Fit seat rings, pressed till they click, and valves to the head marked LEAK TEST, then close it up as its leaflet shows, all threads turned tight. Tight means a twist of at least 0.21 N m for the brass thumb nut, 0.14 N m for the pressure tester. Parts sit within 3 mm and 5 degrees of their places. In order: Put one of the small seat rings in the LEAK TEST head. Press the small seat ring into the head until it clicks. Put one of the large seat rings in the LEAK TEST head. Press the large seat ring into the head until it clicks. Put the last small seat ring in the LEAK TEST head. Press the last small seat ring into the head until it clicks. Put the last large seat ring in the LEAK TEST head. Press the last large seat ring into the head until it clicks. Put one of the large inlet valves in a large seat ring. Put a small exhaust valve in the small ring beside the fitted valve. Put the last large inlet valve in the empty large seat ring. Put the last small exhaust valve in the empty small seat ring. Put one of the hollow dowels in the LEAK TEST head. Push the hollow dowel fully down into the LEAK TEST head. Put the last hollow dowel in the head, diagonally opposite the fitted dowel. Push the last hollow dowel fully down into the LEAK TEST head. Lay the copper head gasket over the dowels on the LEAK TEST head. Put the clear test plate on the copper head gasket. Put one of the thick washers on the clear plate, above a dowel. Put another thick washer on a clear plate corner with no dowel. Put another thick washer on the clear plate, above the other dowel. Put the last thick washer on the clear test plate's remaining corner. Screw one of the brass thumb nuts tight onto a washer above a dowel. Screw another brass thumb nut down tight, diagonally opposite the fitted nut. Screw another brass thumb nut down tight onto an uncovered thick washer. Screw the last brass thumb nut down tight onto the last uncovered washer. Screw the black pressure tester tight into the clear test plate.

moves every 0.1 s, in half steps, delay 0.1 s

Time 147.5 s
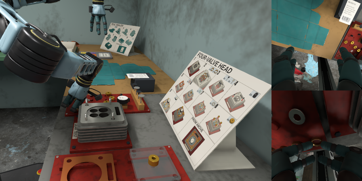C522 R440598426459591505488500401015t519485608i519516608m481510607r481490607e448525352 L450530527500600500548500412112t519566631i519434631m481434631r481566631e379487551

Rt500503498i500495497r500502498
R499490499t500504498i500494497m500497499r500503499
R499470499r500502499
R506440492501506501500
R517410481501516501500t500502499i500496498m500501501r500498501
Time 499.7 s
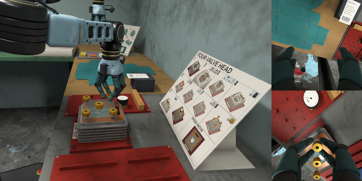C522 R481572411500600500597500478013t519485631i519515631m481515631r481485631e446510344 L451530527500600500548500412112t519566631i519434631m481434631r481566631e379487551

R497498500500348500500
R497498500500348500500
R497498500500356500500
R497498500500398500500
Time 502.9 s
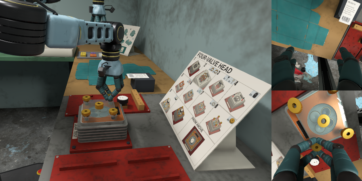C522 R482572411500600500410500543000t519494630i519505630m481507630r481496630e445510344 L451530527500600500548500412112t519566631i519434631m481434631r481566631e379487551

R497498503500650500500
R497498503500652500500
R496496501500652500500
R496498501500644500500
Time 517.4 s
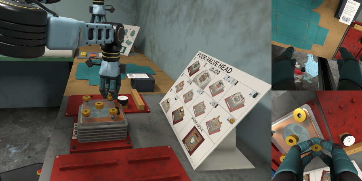C522 R482573411500600500515500599000t519496629i519503629m481504629r481496629e445511344 L451530527500600500548500412112t519566631i519434631m481434631r481566631e379487551

R496496501499388499500t500490502i500511502m500510502r500490502
R496496501499362499500t499489502i500512502m500511502r500490502e504496504
R496498501500352500500t499490502i500512502m500511502r500491502
R497500500500350500500t500496500i500506500r500493501
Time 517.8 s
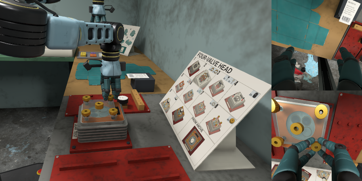C522 R481573411500600500446500584012t519485631i519513631m481513631r481486631e445510344 L450530527500600500548500413112t519566631i519434631m481434631r481566631e379487551

R497500500500350500500t500499500i500502500m500502500r500498500
R499498501500350500500t500502500i500499500m500499500r500501500
R499498501500350500500
R499498501500350500500t500501500
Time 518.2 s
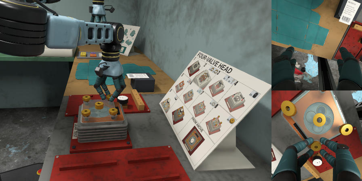C522 R481573411500600500401500512014t519485631i519515631m481515631r481485631e445510344 L451530527500600500548500412112t519566631i519434631m481434631r481566631e379487551

R497498500500352500500
R497498500499352499500
R497498500499352499500
R497500500500350500500
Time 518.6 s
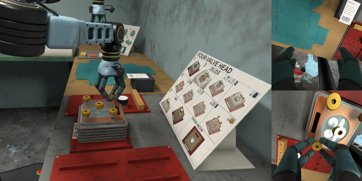C522 R481573411500600500427500431013t519485631i519515631m481515631r481485631e446511344 L451530527500600500548500412112t519566631i519434631m481434631r481566631e379487551

R497500500500350500500e501494499
R497500500500350500500
R497498500500350500500
R497498500500350500500
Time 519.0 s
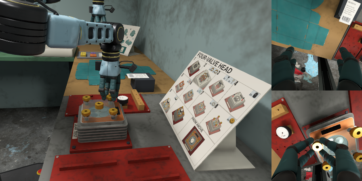C522 R481573411500600500507500400013t519485631i519515631m481515631r481485631e446510344 L451530527500600500548500412112t519566631i519434631m481434631r481566631e379487551

R497498500500350500500
R497498500500352500500
R497498500500352500500
R499498501500350500500
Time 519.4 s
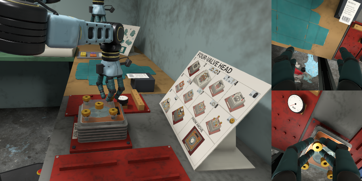C522 R481573411500600500581500442013t519485631i519515631m481515631r481485631e446510344 L451530527500600500548500412112t519566631i519434631m481434631r481566631e379487550

R499498501500350500500
R497498500500350500500
R497498500500360500500
R497498500500400500500
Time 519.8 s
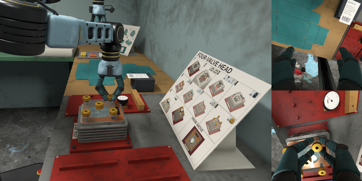C522 R481573411500600500597500525013t519485631i519515631m481515631r481485631e445510344 L451530527500600500548500412112t519566631i519434631m481434631r481566631e379487550

R497500500500446500500
hold
hold
hold
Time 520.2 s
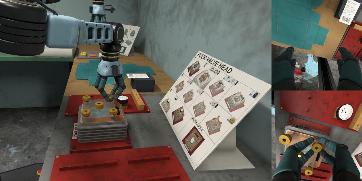C522 R481573411500600500588500548013t519485631i519515631m481515631r481485631e445510344 L451530527500600500548500412112t519566631i519434631m481434631r481566631e379487551

R497498500500514500500t500505500i500495500m500495500r500505500
R499498501500534500500
R499498501500572500500t500505500i500495500m500495500r500505500e506496506
R499498501500606500500t500505500i500495500m500499500r500505500
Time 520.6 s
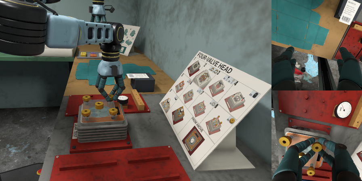C522 R481573411500600500595500531004t519490631i519511631m481512632r481489631e446510344 L451530527500600500548500412112t519566631i519434631m481434631r481566631e379487551

R497498500500630500500t500505500i500495500r500499500
R496498501500638500500t500505500i500495500m500500499r500499500
R496498501500642500500t500503499i500495498m500493498r500505498
R497498503500642500500t500507496i500489494m500486494r500513495
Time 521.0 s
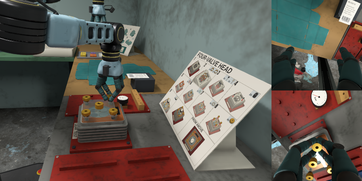C522 R481573411500600500589500455000t519493632i519507632m481512631r481490631e446510344 L451530527500600500548500412112t519566631i519434631m481434631r481566631e379487551

R497498500500642500500t500511493i500483490m500479490r500520490
R497498500500642500500t500512494i500482490m500479490r500519490
R497498500499642499500m500480490
R497498500499642499500
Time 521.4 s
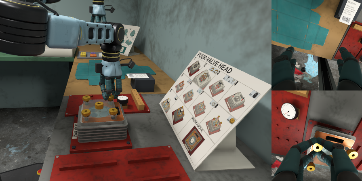C522 R482573411500600500527500404000t519494630i519505630m481506630r481495630e446510344 L451530527500600500548500412112t519566631i519434631m481434631r481566631e379487551

R496498498499642499500
R496498498500642500500
R494498500500642500500t500511494
R494498500500642500500r500517491e504498504
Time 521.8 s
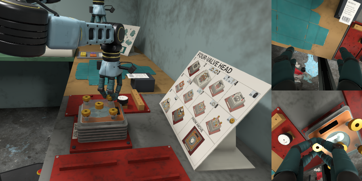C522 R482573411500600500446500416000t519494630i519505630m481506630r481495630e445511344 L451530527500600500548500412112t519566631i519434631m481434631r481566631e378487551

R494498500500642500500
R493496501500642500500
R493498501500642500500
R494498503500642500500
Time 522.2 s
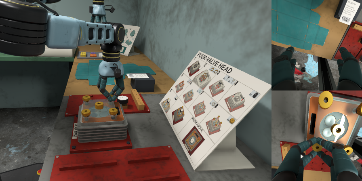C522 R482573411500600500401500484000t519494630i519505630m481506630r481495630e445510344 L451530527500600500548500412112t519566631i519434631m481434631r481566631e378487551

R494498503500642500500
R493498504500642500500
R493498504500642500500
R494498506500642500500
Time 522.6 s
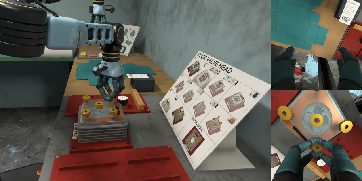C522 R482573411500600500422500563000t519494630i519505630m481506630r481494630e445511344 L451530527500600500548500412112t519566631i519434631m481434631r481566631e378487551

R496498504500642500500
R496496504500640500500e503496500
R497496500500626500500
R497496500500604500500
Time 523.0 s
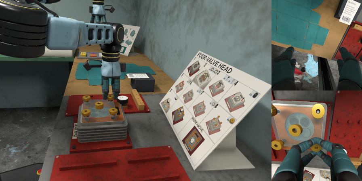C522 R482573411500600500492500600000t519496629i519502629m481506630r481495630e446510344 L451530527500600500548500413112t519566631i519434631m481434631r481566631e379487551

R496498501500566500500
hold
R496496501
hold
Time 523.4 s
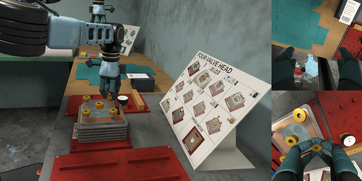C522 R482573411500600500521500598000t519496629i519503629m481506630r481495630e446510344 L451530527500600500548500412112t519566631i519434631m481434631r481566631e379487551

hold
R496496501500490500500t499506497i500489494m500487493r500514493
R496496501500476500500t499496500i500501499m500498498r500502498
R496496501500448500500t499485502i500515502m500512501r500487501
R496498501500420500500t500481502i500520502m500517501r500483501
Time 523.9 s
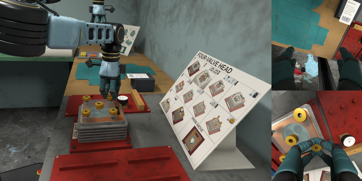C522 R482573411500600500514500599000t519495629i519504629m481506630r481494630e446510344 L451530527500600500548500412112t519566631i519434631m481434631r481566631e379487551

R496498501500402500500t500481502i500521502r500481501
R497498500500394500500t500490501i500512501m500511501
R501498504500394500500t500497500i500505500m500505500r500495500
R504500507500394500500m500502500
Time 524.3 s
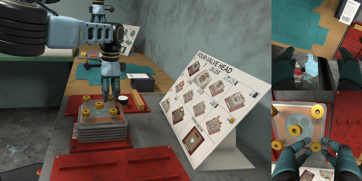C522 R481573411500600500459500591031t519476631i519523632m481522631r481476631e446511344 L450530527500600500548500412112t519566631i519434631m481434631r481566631e379487550

R507500516500394500500i500499500r500502500
R505498520500394500500t500501500
R499498523500394500500r500501500
R494498520500400500500
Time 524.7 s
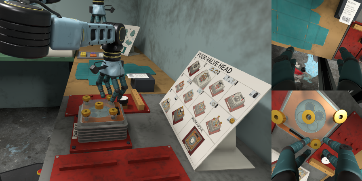C522 R483573414500600500413500550030t519477631i519523631m481523631r481477631e448512346 L451530527500600500548500412112t519566631i519434631m481434631r481566631e379487550

R491498514501428499500
hold
hold
R497498500499498499500
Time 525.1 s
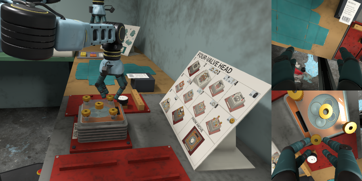C522 R482573416500600500401500512030t519477631i519523631m481523631r481477631e448512347 L451530527500600500548500412112t519566631i519434631m481434631r481566631e379487551

hold
hold
Rt500505500i500494500m500495500r500505500
hold
